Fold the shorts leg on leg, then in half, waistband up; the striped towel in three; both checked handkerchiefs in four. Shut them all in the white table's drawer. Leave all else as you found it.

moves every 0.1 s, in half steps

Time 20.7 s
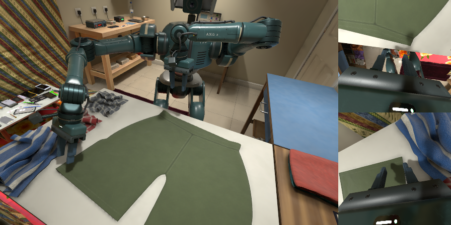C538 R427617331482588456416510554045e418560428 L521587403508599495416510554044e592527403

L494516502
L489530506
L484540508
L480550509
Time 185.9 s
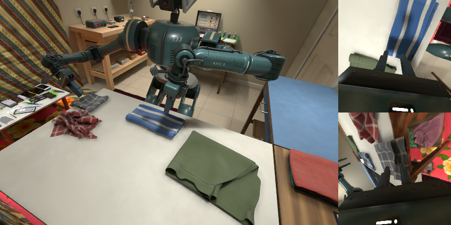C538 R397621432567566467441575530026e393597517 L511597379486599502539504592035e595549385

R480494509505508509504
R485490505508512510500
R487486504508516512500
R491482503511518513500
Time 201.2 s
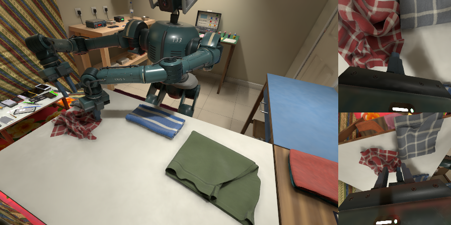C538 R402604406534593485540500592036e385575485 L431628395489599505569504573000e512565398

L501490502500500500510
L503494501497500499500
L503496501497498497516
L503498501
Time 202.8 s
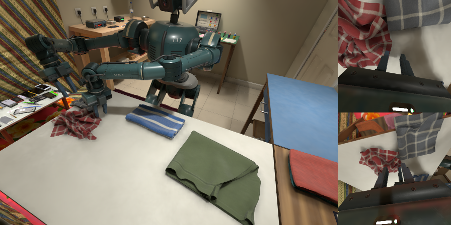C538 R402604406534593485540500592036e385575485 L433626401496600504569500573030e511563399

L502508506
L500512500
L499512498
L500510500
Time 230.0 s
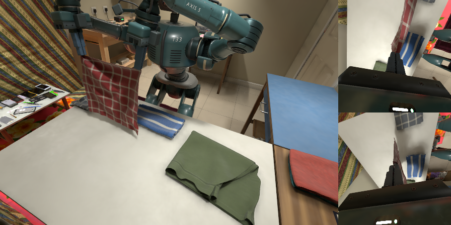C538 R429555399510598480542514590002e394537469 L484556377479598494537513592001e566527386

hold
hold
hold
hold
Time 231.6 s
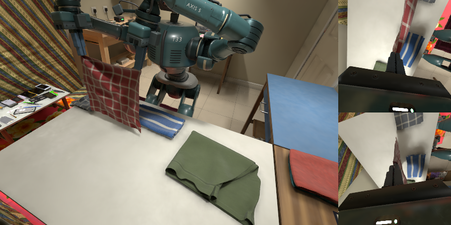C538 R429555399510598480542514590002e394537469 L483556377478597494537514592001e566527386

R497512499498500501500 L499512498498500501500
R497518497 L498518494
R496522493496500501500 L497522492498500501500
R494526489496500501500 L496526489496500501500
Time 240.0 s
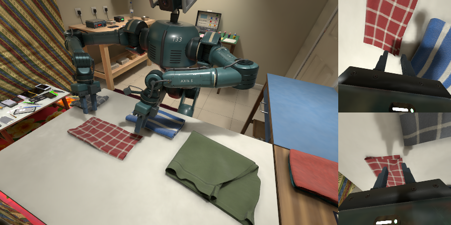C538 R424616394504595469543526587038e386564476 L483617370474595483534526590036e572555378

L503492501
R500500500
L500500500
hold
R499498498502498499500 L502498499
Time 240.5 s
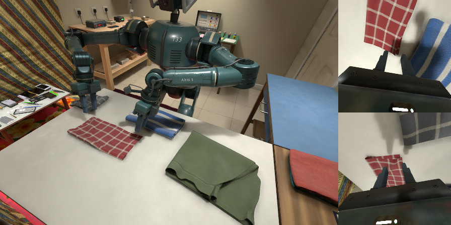C538 R424616394504595469543526587038e386564476 L483617370474595483534526590036e573555378

R501496497502494499500 L506496498498500501500
R503490497503490501500 L513492496e511488502
R504484494503486503500 L519488494496500499500
R509478490506480504500 L525482492496500499500
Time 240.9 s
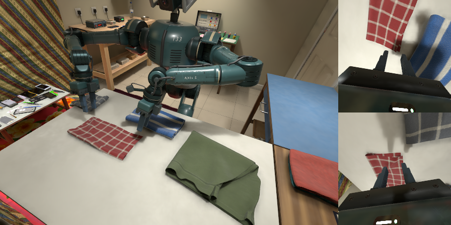C538 R425614393506596472537525590038e387563475 L486615369474595481534527590036e575553379

R513476489508476504500 L531482492494498500503
R514474487508474506500 L537478490494498500500
R516474484508474506500 L539478489494500500500
R520478483510472505500 L536478488494500500500
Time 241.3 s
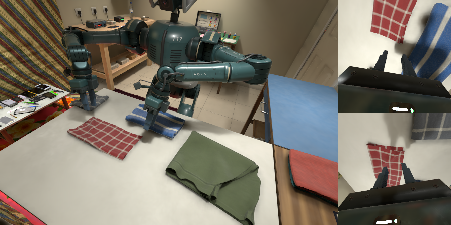C538 R428608390507598479517519597038e390560468 L494610367474594476534532589039e582551380

R521484482510472505500e521482461 L536478488494498500500
R521490480508472506500 L538480487494498500500
R523496480506470506500 L539482489494500500500
R528498478504470507500 L539482489492500501500
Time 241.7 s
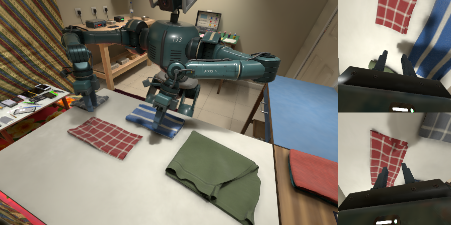C538 R433607386507599487495514599038e394558460 L501606364474592472533536587039e590550383

R533500474503468509500 L539484489492498501500
R538500470501468510500 L539486489494498500500e533490516
R542502467501466508500 L538488487493500498503
R543502466501466508500 L539488489493500498500
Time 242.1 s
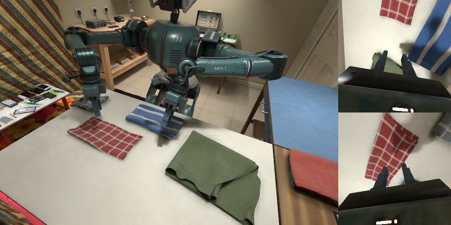C538 R441607379503599489471511595038e401557451 L509603362474591466532541585042e598549386

R547502465503468508500 L540490488494498500500
R548500462501468510500 L540490488492500501500
R550500462501466510500 L540490488491500499500
R551500464501466508500 L539492489491500499500
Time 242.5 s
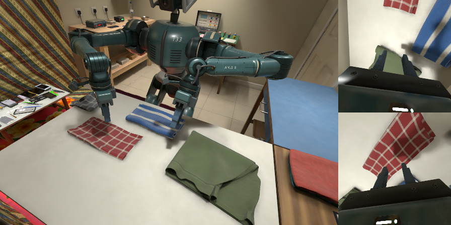C538 R450607373499600491451507587038e411556441 L517601360475589462532545583042e606550390

R550502466501468508500 L539492489492500501503
R548502467501468508500 L539492489492500501500
R546502467501466508500 L540492488491498499500
R543502471501468508500 L541494490491498499500
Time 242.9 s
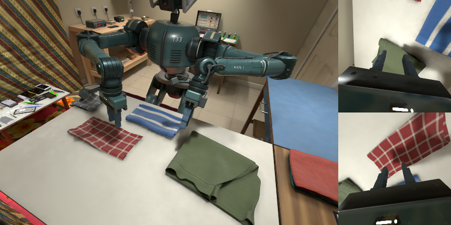C538 R461607365495600492429502571038e423555433 L526599357475586455532551580045e613552395

R540504474501472508500 L541494490491500499500
R538508476500476506500 L540494488492500501500
R535514478499478504500 L540494488492500501503
R533522480499480503500 L542496488492500501500
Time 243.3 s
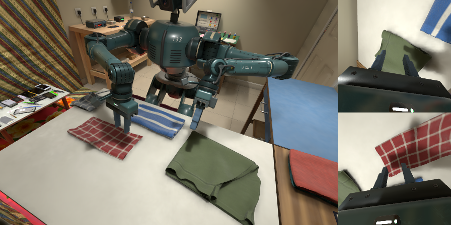C538 R469609360492599491418499557038e433556429 L535598355475583450531556577048e620554402

R533526480499482503500 L541496490491500499500
R532530481499482503500 L539498491491500499500
R528532484499482503500 L537498490492498501500
R523528488499486503500 L533498491494498500500
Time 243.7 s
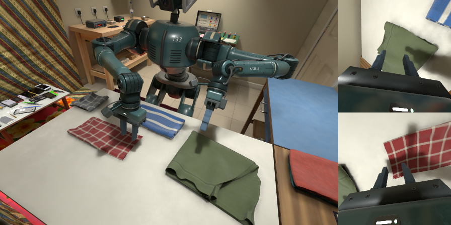C538 R474615357492599490412498548038e440559426 L542598353475580446531560574048e627557408

R518522490499490503500 L525498494496500499503
R513514494499492503500 L518500496
R507510496 L512500498498500501500
R503504497500498500500
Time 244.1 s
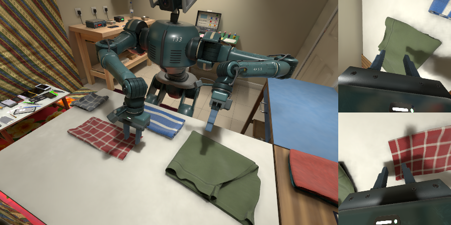C538 R477619355491599489409496542038e444561425 L546597352475579444531562572051e629558412

L500500500
R500500500
hold
hold
R498504501
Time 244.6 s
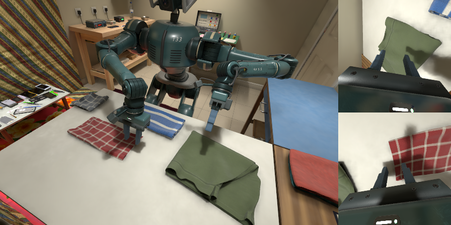C538 R477619355491599489409497542038e444561425 L546597352475579444531562572051e629559412

R496508501
R494516500
R492524501502502499500
R492526501
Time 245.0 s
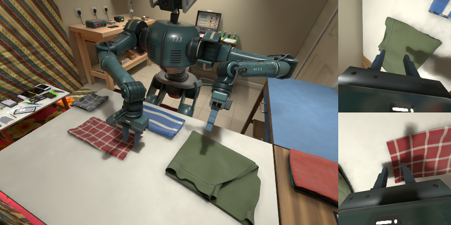C538 R476623355491599490410496543038e443562425 L546597352475579444531562572051e629559412

R494524500502502499500
R498520501
R500520500
R500516500
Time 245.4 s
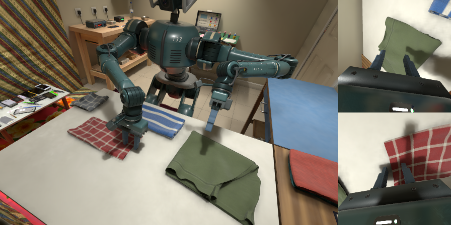C538 R475627355491599490410496543038e444565425 L546597352475579444531562572051e629559412

R500514500
R500508500
R500506500
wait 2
R498506501502500499496
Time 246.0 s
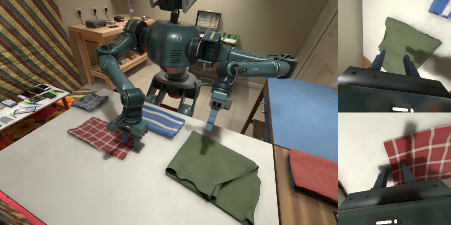C538 R475628355491599490410496543038e444566425 L546597352475579444531562572051e629558412

R496506501
R494506502500500500495
hold
R496506501500500500496
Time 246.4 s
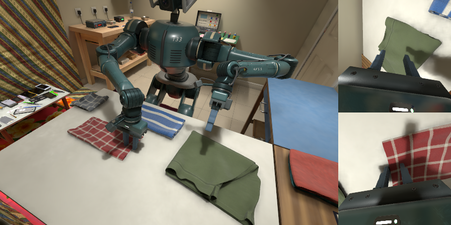C538 R475628355492599490410497543030e443566426 L546597352475579444531562572051e629559412

R494506502
R496506501501500502495
R495506504
R497506503501500502496
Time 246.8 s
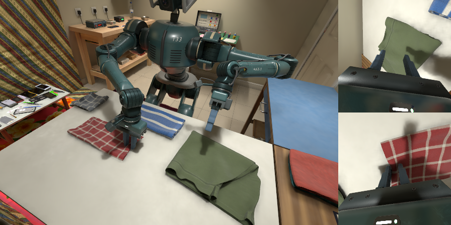C538 R474628356491599490410496543021e443566426 L546597352475579444531562572051e629559412

hold
R496506501500500500495
R494506502503500501500
R492506503503502501496
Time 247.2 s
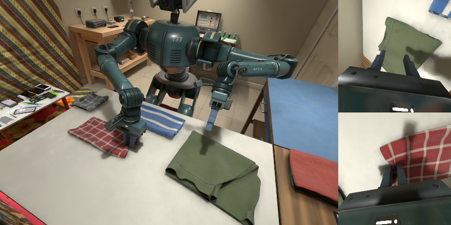C538 R473628356490599491410495543014e442565426 L546597352475579444531562572051e629559412

R493506504501502504500
R495506504501500502497
hold
R498506501500500500497
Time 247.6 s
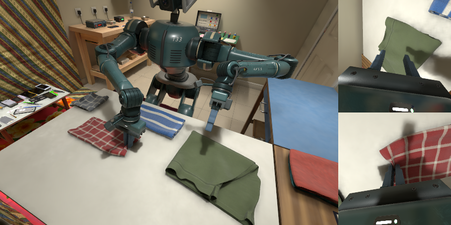C538 R473628356489599491410494544007e442565426 L546597352475579444531562572051e629559412

hold
hold
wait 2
R498502501501500497500
R496496501501500496500
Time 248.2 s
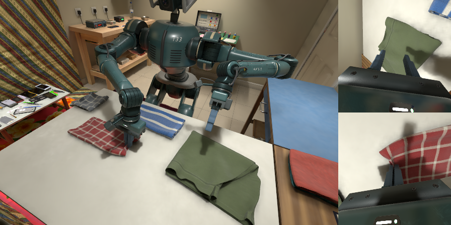C538 R473628357489599491410494544002e442565426 L546597352475579444531562572051e629559412

R492482503497500492500
R489470504496498489500
R485460505495498485497
R481458506494498483500
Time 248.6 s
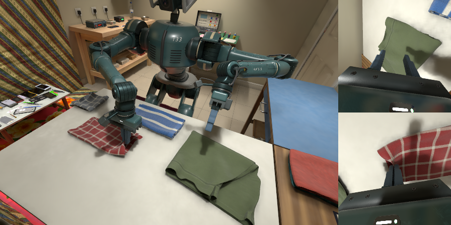C538 R470623357497599489410502543002e435563428 L546597352475579444531562572051e629559412

R478458510493498479500
R476460510490498478505
R470462512490498476500
R471466514490496476500
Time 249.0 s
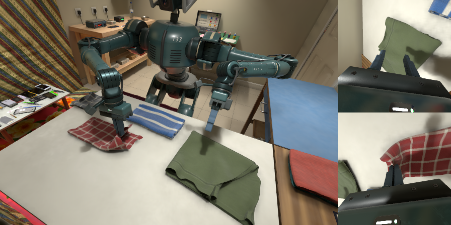C538 R465614359512598482411518541002e421562434 L546597352475579444531562572051e629559412

R467472515490496476500
R467474513490498476500
R463476515490498476500
R463480517490498478500
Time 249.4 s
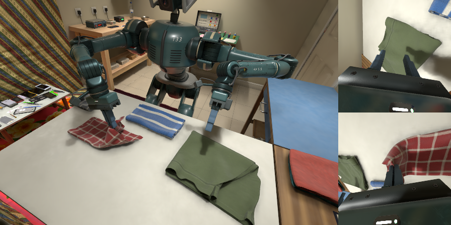C538 R458608363529593475414536537002e409564443 L546597352475579444531562572051e629559412

R467484513491498480500
R472488512492498484500
R480492509494498487500
R487496506
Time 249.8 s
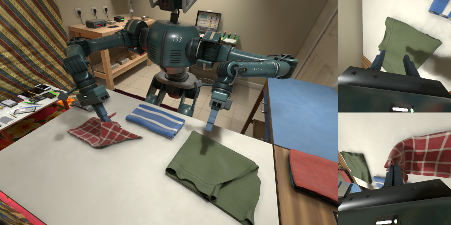C538 R452605365540587470419549533002e402567450 L546597352475579444531562572051e629559412

R494500502499500496500
hold
hold
hold
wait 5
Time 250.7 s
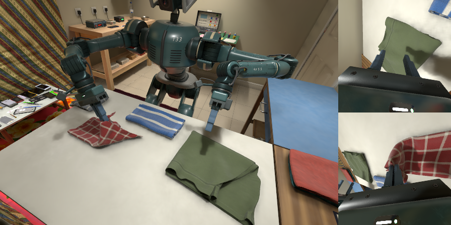C538 R451605365541586470420550533002e401568451 L546597352475579444531562572051e629559412

L496500501502498499500
L491502503502496499497
L479502507506494500500
L470504510509492501500
